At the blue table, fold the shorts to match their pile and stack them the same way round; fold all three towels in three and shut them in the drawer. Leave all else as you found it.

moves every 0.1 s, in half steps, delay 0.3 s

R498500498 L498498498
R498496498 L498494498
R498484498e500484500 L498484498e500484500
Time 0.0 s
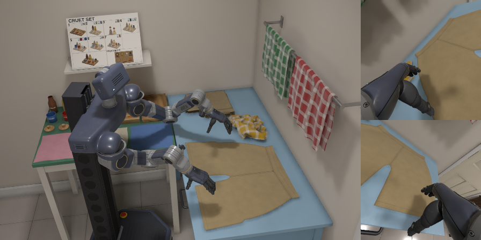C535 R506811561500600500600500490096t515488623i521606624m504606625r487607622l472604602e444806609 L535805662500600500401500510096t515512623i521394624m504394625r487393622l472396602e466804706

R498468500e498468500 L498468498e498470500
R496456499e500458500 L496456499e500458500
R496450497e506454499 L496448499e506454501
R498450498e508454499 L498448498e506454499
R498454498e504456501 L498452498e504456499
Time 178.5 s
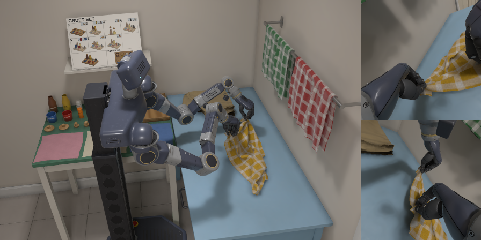C535 R549799651504600500579497561000t517540624i522552626m506551626r487547622l472549609e513777562 L575800685505600498409506542000t513454622i521452625m502449626r487453621l472451610e487790683

R509462445501478496500 L478462460499488496500
R511464445500478498500 L477464456499488496500
R513466443500476498500 L475466456499488496500
R513466441501476496500 L473468453499486496500
R516468440501478496500 L472470449499486496500
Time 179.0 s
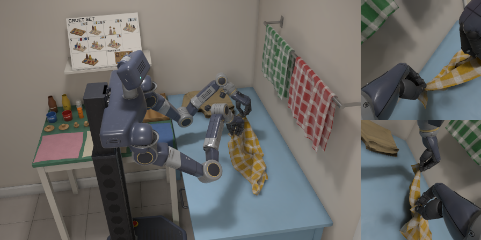C535 R552788636507600501566494575000t517540624i522552626m506551626r487547622l472549609e515776549 L570788675510600497406510531000t513454622i521452625m502449626r487453621l472451610e486792681

R518472438500478498500 L470470445499488496500
R518474436500476498500 L469472442501488496500
R517476440501478496500e498488461 L470474445501488496500
R514480452500482498500 L475482456499490496500
R507488467500488498500 L483488469498492498500
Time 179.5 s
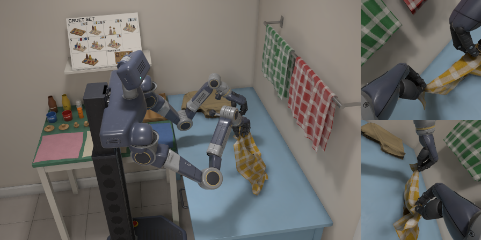C535 R557779620510599503547492588000t518540624i522552626m506551626r487547622l472549609e515775537 L563779662514599497403515519000t513454622i521452625m502449626r487453621l472451610e486795676

R502494484 L490494484
hold
hold
L498498500
hold
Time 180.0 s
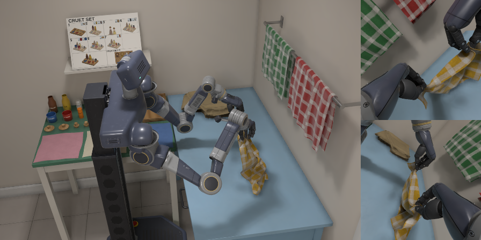C535 R560775609512599506534491593000t518540624i522552626m506551626r487547622l472549609e514773530 L557775652518598498402518510000t513454622i521452625m502449626r487453621l472451610e487795672

hold
hold
R498498500500498500500
hold
hold
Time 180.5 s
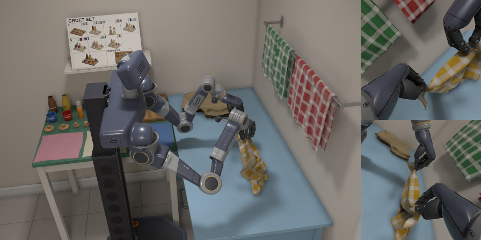C535 R560775609511599505535491593000t518540624i522552626m506551626r487547622l472549609e514773530 L557775652517598498402517511000t513454622i521452625m502449626r487453621l472451610e488795672

hold
hold
hold
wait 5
R488510500 L488510500502504500500
R478522501498498502500 L476522500502508502500
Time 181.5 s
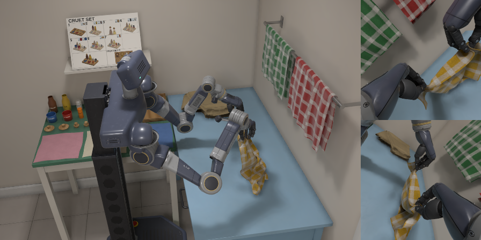C535 R560775609511599506534491594000t518540624i522552626m506551626r487547622l472549609e514773530 L557775652517598498402517511000t513454622i521452625m502449626r487453621l472451610e488795672

R467532501498496502500 L464532500499510504500
R460540500500496502500 L457540503501512504500
R458544499500496502500 L455544501501514504500
R460544498497496504500 L458544497501516506500
R462546496497496504500 L458546495501516506500
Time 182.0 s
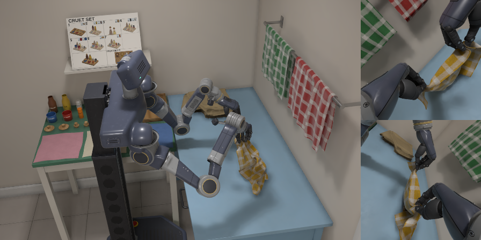C535 R555781609510599505532492594000t518540624i522552626m506551626r487547622l472549609e512777530 L552781652515599498403515517000t513454622i521452625m502449626r487453621l472451610e483799672

R462546496497496504500 L458546497501514506500
R462546496500494502500 L458546495501514506500
R462548494500494502500e470530487 L460548494501514504500
R465548492497496504500 L463548492503514505500
R465548490497496506500 L463548490503512507500
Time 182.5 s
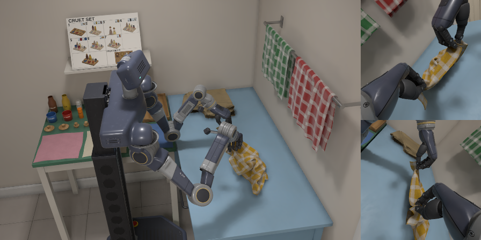C535 R545794609507600504529494596000t518540624i522552626m506551626r487547622l472549609e504787527 L540794652510599497405510530000t513454622i521452625m502449626r487453621l472451610e469807669

R467550489497494506500 L463550488503512507500
R468552487497494504500 L463552488503512507500
R468550487497494504500 L466550487501512506500
R468548485497494504500 L466550483501512504500
R471548481497496504500 L469548481503512505500
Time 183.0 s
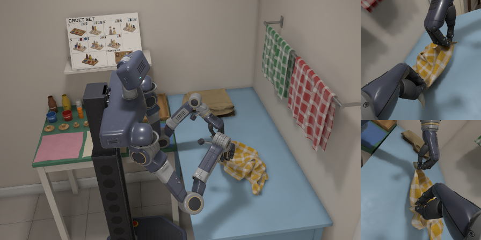C535 R535808606503600502525497597000t518540624i522552626m506551626r487547622l472549609e494796525 L530808649504600499410504542000t513454622i521452625m502449626r487453621l472451610e455813663

R471548479497496504500 L469546479503510505500
R473546476498494502500 L472546471500510502500
R474542474 L471544463500510500500
R473536476500496500500 L473538455500508500500
R473530480e449516502 L475530454
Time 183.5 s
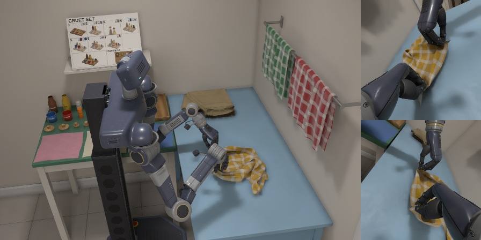C535 R527822601500600500520500598000t518540624i522552626m506551626r487547622l472549609e481804524 L521822644500600500414500552000t513454622i521452625m502448626r487453621l472451610e441816654

R476522486e461512502 L480520462500502498500
R483512493e475508504 L486512474
L494504487
R496500499 L497500495
R498500500
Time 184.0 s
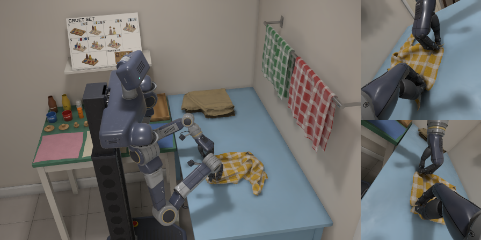C535 R521830596500600501518499598000t518540624i522552626m506551626r487547622l472549609e466810525 L515830633500600500417500556000t513454622i521452625m502448626r487453621l472451610e428814647

hold
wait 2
L500500502
hold
L498500502
Li498518491
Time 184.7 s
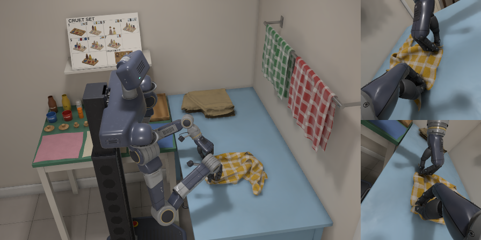C535 R520831596500600500518500598000t518540624i522552626m506551626r487547622l472549609e465810525 L515831632500600500417500556000t513454622i521452625m502448626r487453621l472451610e426814647

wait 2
R498500498t502531484i497482492m499492496r500503501l499503501 L496500501t506476487i498514493m503509495r500497501l499497500
R497500493t499508495i499501498m498507499r499515502l497514502 L493500503t504498498i500495500m502494499r499487502l497487502
R497498493t498482500i499518501m498522501r499529501l498527501 L493498503t502524503i500474502m501481501r499472502l498474502
R497498493t498471501i500527500m499525501r500527500l501528500 L493498503t501531503i500471501m501472499r500472500l500473500
R497498493t498469501i499526499m500518500r501516499 L493500505t501534503i499475500m501476500r501483499
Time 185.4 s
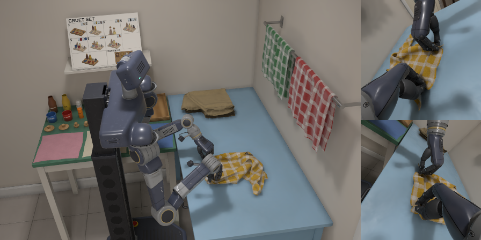C535 R520831596500600500518500598000t518540624i522552626m506551626r487547622l472549610e465810525 L514831633500600500417500556000t513454622i521452625m502448626r487452621l472451609e426814646

R497498493t499484500i499514499m500512499r501510498l502510498 L491500505t500517500i499487499m501487499r501491498l502491498
R497498493l502505498 L491498505r501495499l502494499
R497498493l501503499 L493498503i499497500
R497500493 L493500503i499498499r500498500
R497500493t500501500 L493500505
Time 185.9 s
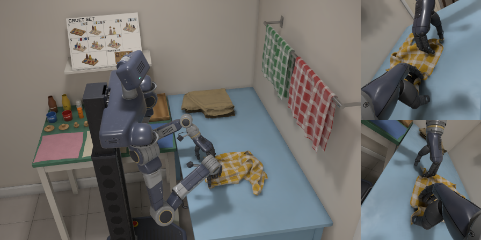C535 R520831594500600500518500598053t515512624i521581625m504578626r487579622l471581610e463811525 L513831634500600500417500556053t515487625i521420626m504418625r487422622l471420610e424813645

R497498493 L493498505
R497498493 L493498503m500501500
R497498493 L493498503i500501500
R497498493 L491498505
R497500493 L491500505i500501501
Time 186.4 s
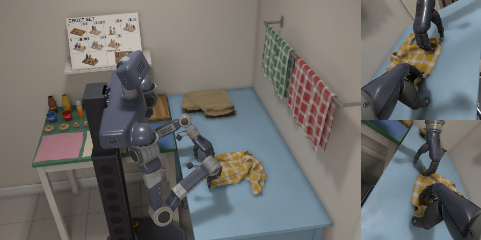C535 R519830592500600500518500598055t515512624i521582626m504582625r487582621l472584609e461811525 L511830635500600500417500556056t515489624i521417625m504417625r487418622l472416610e423813644

R497496493 L493496503
R499480492 L491480505
R500464490 L487464506
R500456488500504500500 L486458510500496500500
R500458484500512500500 L490458513500492500500
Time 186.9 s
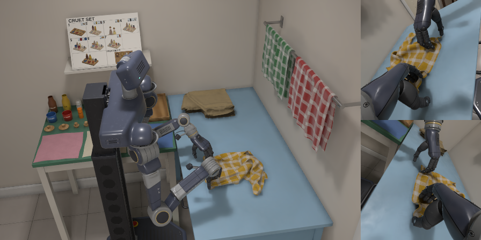C535 R519830590500600500518500598055t515512624i521582626m504582625r487582621l472584609e460811525 L510830636500600500417500556056t515489624i520418625m504418625r487418622l472416610e422813643

R500468484500522500500 L494466513500488502500
R502478488500530500500 L496476514500484502500
R504482488500534500500 L498484516500480500500
R504484488500536500500 L500486514500480500500
R502486490500534500500 L502486514500480500500
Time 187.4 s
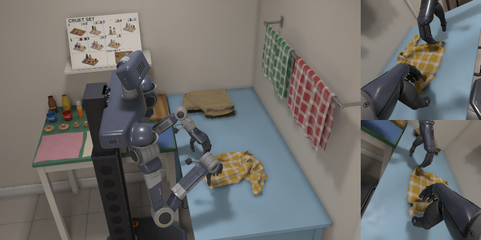C535 R520820586500600500527500596055t515512624i521582626m504582625r487582621l472584609e463810523 L507820638500600500414500551055t515489624i520418626m504418625r487418622l472416610e425814645

R504488490498534500500 L502486514500480500500
R505490491498534500500 L504490515500480500500
R505490493500534500500e490504511 L508492513500480500500
R505492493500534500500e493504509 L512492514500480500500
R507494495500534500500 L514492514500482498500
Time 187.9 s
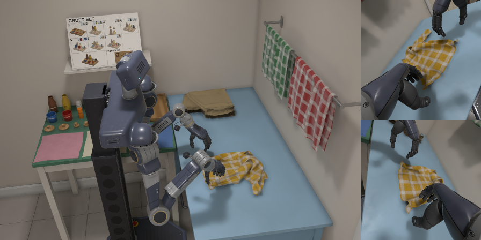C535 R521816583500600500557500582055t515512624i521582626m504582625r487582621l472584609e458812528 L508816643500600500406500534055t515489624i520418626m504418625r487418622l472416610e426814646

R507494497500534500500 L518496515500482500500
R507496497500534498500 L520496515502480500500
R504498499498526500500 L517498511502484500500
R502498500498516500500 L513498506500490500500
R502498498500508500500
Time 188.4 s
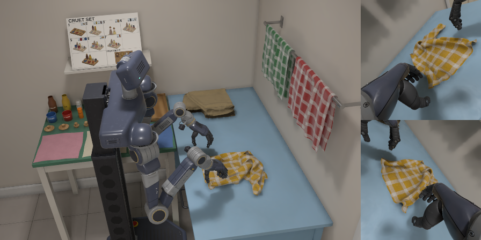C535 R523814581500600500581500559055t515512624i521582626m504582625r487582621l472584609e456813531 L512814647500600500401500516055t515489624i520418626m504418625r487418622l472416610e430815648

R498500500 L500500502
hold
hold
B499499501
B492496506
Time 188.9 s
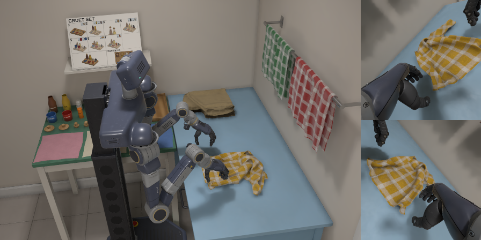C535 R524814581500600500588500547055t515512624i521582626m504582625r487582621l472584609e456814532 L515814648500600500400500508055t515489624i520418626m504418625r487418622l472416610e434815650

B480490515
R492496497500500498500 L494496497500500498500 B471485521
B472485520
B483491512
hold
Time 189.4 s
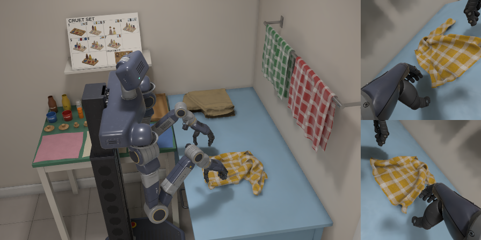C535 R522814582499600500587501549055t515512624i521582626m504582625r487582621l472584609e454814531 L511815649499600500400499505055t515489624i520418626m504418625r487418622l472416610e428815648

hold
hold
R498498502
hold
L492496497
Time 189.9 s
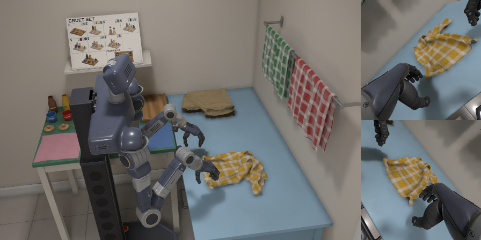C535 R514814580500600500585500552055t515512624i521582626m504582625r487582621l472584609e449814527 L501814646500600500400500501055t515489624i520418626m504418625r487418622l472416610e419815643

hold
hold
hold
L500498500
R502498502501504496500 L510498502501500496500
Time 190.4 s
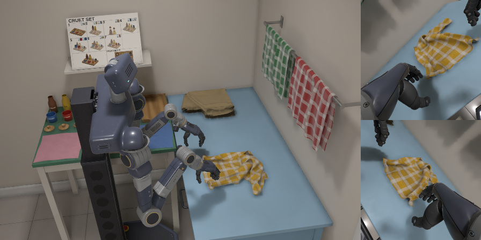C535 R514814580500600500585500552055t515512624i521582626m504582625r487582621l472584609e449814527 L500814646500600500400500502055t515489624i520418626m504418625r487418622l472416610e419815643

R509500507503508492500 L522500503499500492500
R516504513506512489500 L534504505500500488500
R520506513506514487500 L541506506500498486500
R518510513506514485500 L544510505500498484500
R518512513506516485500 L540512504501500482500
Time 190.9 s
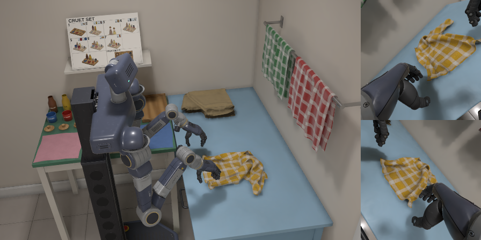C535 R515814581503600501587497550055t515512624i521582626m504582625r487582621l472584609e448814529 L504814647503600500400503502055t515489624i520418626m504418625r487418622l472416610e420815644

R518514513506516485500 L534514503501500482500
R519516511506516485500 L530516503499500484500
R517518509506516485500 L528518502499500484500
R517522509504514485500 L524522502500498484500
R515528508504510490500 L522526499
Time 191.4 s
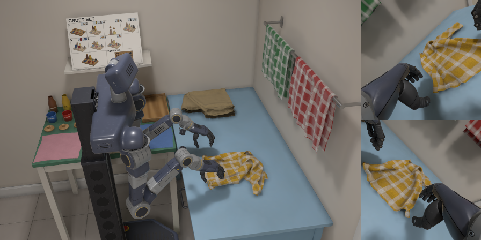C535 R521817585516598506591483537055t515512624i521582626m504582625r487582621l472584609e433815543 L516817648517598500402517501055t515489624i520418626m504418625r487418622l472416610e418815643

R515532508 L519530497501500496500
R514528504 L514528498
R508520501 L506522499
R502510500 L500510498
hold
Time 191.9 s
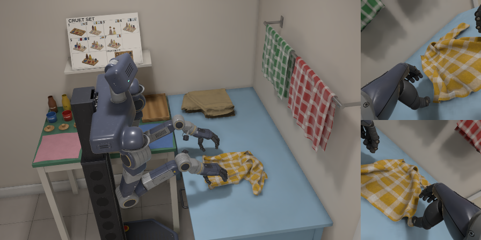C535 R527824588526596508593473526055t515512624i521582626m504582625r487582621l472584609e422812553 L523824649527596500404527500055t515489624i520418626m504418625r487418622l472416610e415815641

hold
hold
R500504500 L502504498
R500508500 L502510498
R500512498e493496509 L502512498
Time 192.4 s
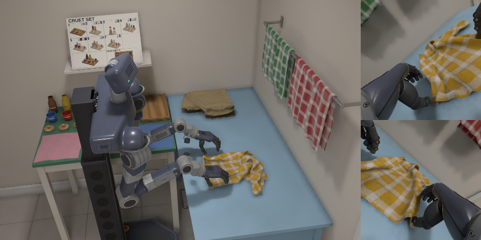C535 R528827588526596508593472526055t515512624i521582626m504582625r487582621l472584609e421812553 L524827648528596500404528500055t515489624i520418626m504418625r487418622l472416610e414814640

R499512496 L500512498
R497508493 L496508499
R495506491 L492504501
R496504489t500499500 L488504502
R494504489498500502500 L485504504500500502500
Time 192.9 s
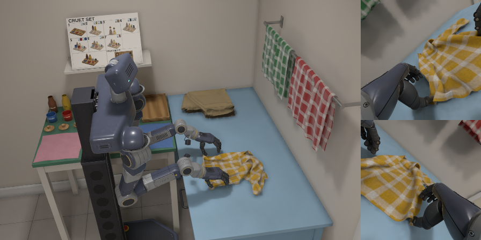C535 R528830587527596508593472526055t515512624i521582626m504582625r487582621l472584609e420811555 L525830648528596500404528500055t515488624i520418626m504418625r487418622l472416610e414814640

R494504489t499496501 L483504505499498504500
R494504489499502504500 L483504505499498504500t499504501
R492504489t499494501 L483504503499498504500
R492506489499502504500t498493500 L484504501499498504500t499505501
R491506491497502504500 L483506503499498504500t500506500
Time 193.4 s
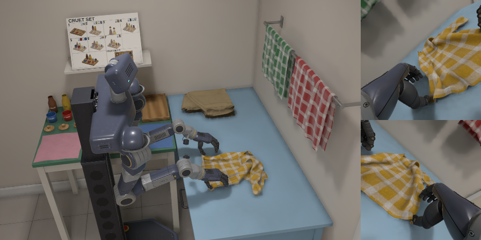C535 R527830585525597507593474525052t516515625i521582626m504582625r487582621l472584609e418811555 L521830649526597500403526499052t515485624i520418626m504418625r487418622l472416610e412814638

R494506489497502504500t498493500 L483506503501498504500
R493506491499502504500t498493500 L483506503501498504500t500507500
R491506491499502504500t499493500 L485506504t500507500
R493506493t499492500 L488504502499500504500
R495506495498500502500 L490504500t500507500
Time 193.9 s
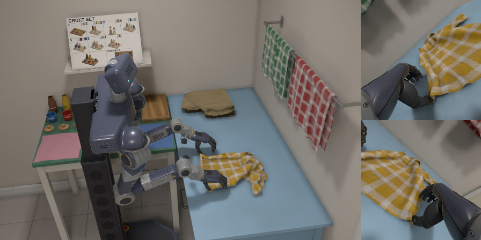C535 R525830582522597506594477524053t515514625i521582626m504582625r487582621l472584609e418810556 L518830650523597501403523498053t515486624i520418626m504418625r487418622l472416610e410813637

L494504501
hold
hold
hold
R497506495 L495504503
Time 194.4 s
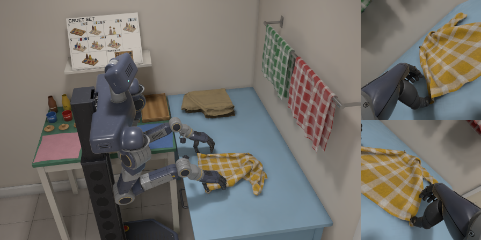C535 R524830581520598505595479524056t515512625i521582626m504582625r487582621l472584609e417810556 L516830651521598500402521497056t515489624i520418626m504418625r487418622l472416610e409813636

R497506493 L493504507
R497506493500500502500 L492506513
R495506491 L492506515500498502500t499503500
R495506491 L491506517
R495506491500500502500t499502500i500499500m500499500r500495500l500495500 L491506519500500502500t498502500
R495506491t500509499i500496499m500497499 L489506519
R496506489t500514498i500493499m500496499r500495500 L489506519t497502500
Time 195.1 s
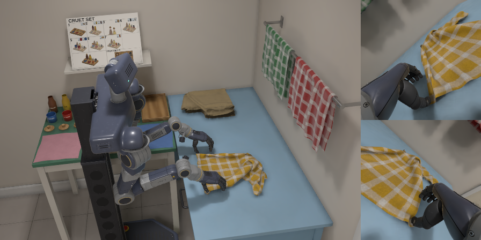C535 R523830580519598505595480524056t515511625i521582626m504582625r487582621l472584609e417810556 L514830653520598500402520497057t516490624i520418626m504418625r487418622l472416610e409813636

R496504489498500500500t500511499m500496500r500496500l500497500 L491506517500500502500
R497502491498500502500t499492501i500503501m500502501r500505500l500505500 L491506517t497502500
R499500496t499487502l500505500 L492504515
R497500495t499486501i500505500l500505500 L492504511t498502501
Rt499489500
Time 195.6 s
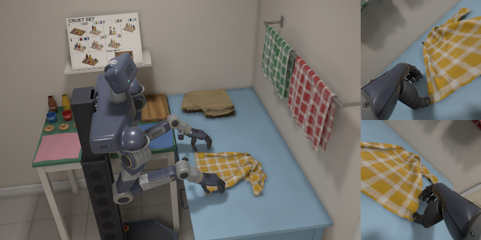C535 R522831577518598504595482524039t516523623i521576625m504578625r487576621l472579609e416810557 L512830658518598500402518497056t515489624i520418626m504418625r487418622l472416610e410813635

Rt499490500m500501500 L498506502502502502500t499502500
hold
Rt499493500 L500506500500500500500
hold
L498504500
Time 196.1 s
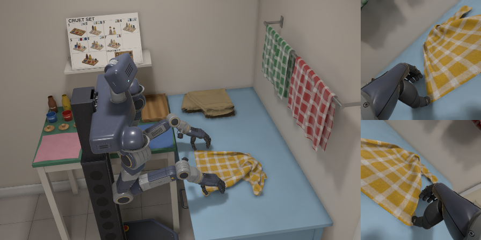C535 R522830576517598504596482524055t515512624i521582625m504581626r487582621l472585609e416810557 L511830660517599500402517497055t515488625i520418626m504418625r487418622l472416610e410813635

Rt500496500 Lt498501500
hold
R500500500 L498498500
R500494500t500497500 L498492500t499501500
R497490504499496504500 L500490498500506502500
R495490507499490508500t500502500 L499492494501510508500t501499500
R492494513496486512500t500504500 L498496486502514512500
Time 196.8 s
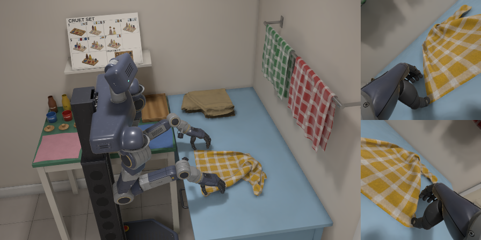C535 R522830576517599504596483524059t515508625i521582625m504582626r487582621l472585609e417810557 L511830660517599500401517497056t514489624i520418626m504418625r487418622l472416610e410813635

R487498520496484515500 L499500478501516516500t501499500
R487500518496484515500 L499502478501518518500
R490502513494484515500 L499502484500516516500
R493510507496490510500t500501500 L500508490499510508500
R496516501 L499512496
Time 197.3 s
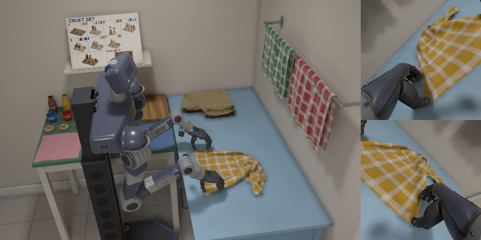C535 R520829580506600502594494535056t515511625i521582625m504582626r487582621l472585609e425813549 L511829657506600500401506508055t514489624i520418626m504418625r487418622l472416610e416815640

R496514501 L496512499500500500500
R498510500 L498510502
R500508498
hold
Li501500500
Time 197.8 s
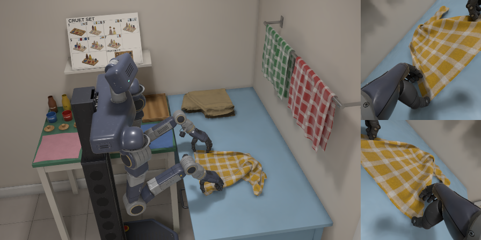C535 R518832581500600500592500540056t515511625i521582625m504582625r487582621l472585609e430815545 L510832655500600500401500515055t514489624i521418626m504418625r487418622l472416610e419815642

R498504500 Lt501499500
hold
Rt500504500i500496500m500496500r500496500l500497500 Lt500496500i500504500m500504501r500504500l500503500
Rt500505500i500495500r500495500l500496500 Lt500495500i500505500m500505500r500505500
Ri500495500m500495500r500495500l500496500 Lt500495500i500505500m500505500r500505500l500503500
Rt500504500i500495500m500496501r500495500l500496500 Lt500495500i500505500m500505500r500505500l500503500
Rt500504500i500495500m500496501r500495500l500496500 Li500506500m500505500r500505500l500503500
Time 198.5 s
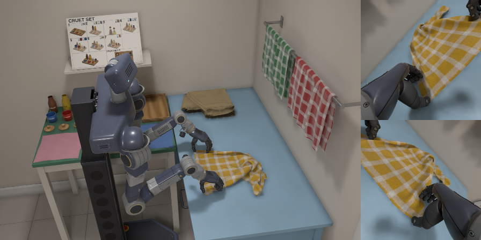C535 R519832581501600500592499540052t515513625i521580625m504580625r487580621l472583609e430815545 L511832655501600500401501514052t515488624i521420626m504420625r487420622l472418610e419815642

Rt500504500i500495500m500496500r500495500l500496500 Lt500496500i500506500m500505500r500505500l500503500
Rt500504500i500495500m500495500r500495500l500496500 Lt500495500i500506500m500505500r500505500l500503500
Rt500505500i500495500m500495500r500495500l500496500 Li500506500m500505500r500505500l500503500
Ri500495500r500495500l500495500 Lt500495500i500506500m500505500r500505500l500504500
R500504500t500505500i500495500m500496501r500495500l500495500 L498506500t500495500i500506500m500505500r500505500
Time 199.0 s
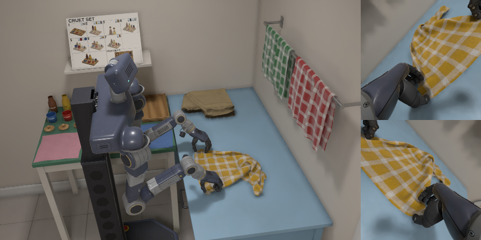C535 R519832581501600500592499540040t515518625i521573625m504574625r487572621l472576609e430815545 L511832655501600500401501514040t515483624i521428626m504428625r487428622l472422610e419815642

Rt500506500i500495500m500496501r500495500l500495500 Lt500495500i500506500m500505500r500505500l500504500
Rt500506500i500495500m500496500r500495500l500495500 Lt500494500i500506500m500505500r500505500l500505500
Rt500506500i500495500m500495500r500495500l500494500 Lt500494500i500507500m500505500r500505500
Rt500506500i500495500m500495500r500495500l501494500 Lt500494500i500507500m500505500r500505500l501506500
Rt500507500i500495500r500495500l501494500 Lt500494500i500507500m500505500r500505500l501506500
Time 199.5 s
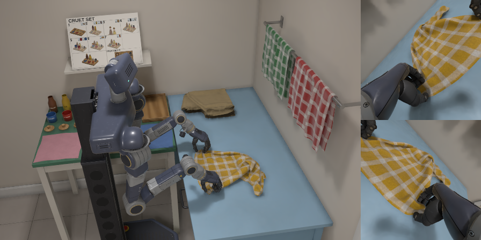C535 R519832581501600500592499540027t515524625i521566625m504567625r487564621l472569609e430815545 L511832655501600500401501514026t515477625i521436626m504436625r487436622l472428610e419815642

Rt500507499i500495500m500496500r500495500l500494500 Lt501494500i500507500m500505500r500505500l500506500
Rt500508499i500494500m500496500r500495500l500494500 L498506500t501493500i500507499m500505500r500505500l500506500
Rt500507500i500494500m500496501r500495500l500494500 Lt500493500i500508498m500505500r500505500l500506500
Rt500505500i500494500m500496500r500495500l500494500 Lt500493500m500505500r500506500l500506500
Rt500505500i500494499m500495500r500495500l500494500 Lt500493499m500505500r500506500l500506499
